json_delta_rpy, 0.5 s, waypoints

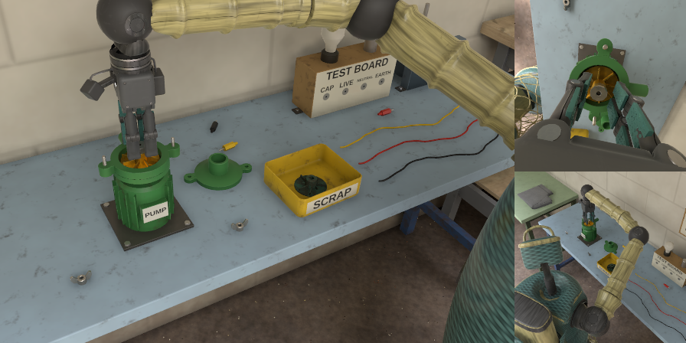R 747 218 959, 0 0 -100, 87 -50 0, 38. Camera 108 717 1519, 47 -63 -62, -78 -63 5

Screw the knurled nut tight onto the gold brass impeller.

{"arm": {"position": {"x": -1.9, "y": 1.9, "z": 0.6}, "rotation": {"roll": 0.0, "pitch": 0.1, "yaw": -26.3}, "grip": 0.10}}
